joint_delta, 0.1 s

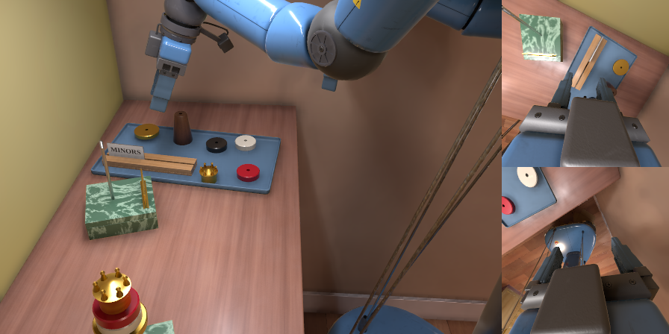R joints 3 -20 127 0 -102 -2, 324 -225 154, 8 0 -100, 0 -100 0, 94. L joints -27 25 74 -18 -87 57, 599 25 163, 31 18 -93, 51 -86 0, 47. Torso joints 830. Camera 152 677 561, 30 -75 -58, -93 -38 1

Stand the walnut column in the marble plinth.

L493491495540566329500
